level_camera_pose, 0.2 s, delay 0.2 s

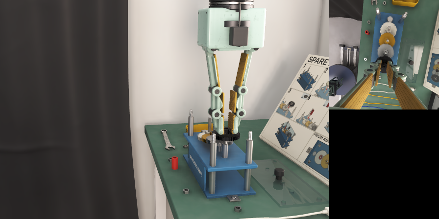R 134 218 726, 0 100 0, 99 0 16, 18. Base. Camera 370, 0 25 97, 100 0 0
R534554432500600500599500516018 B500500500

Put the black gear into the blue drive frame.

R534557432500600500599500516000
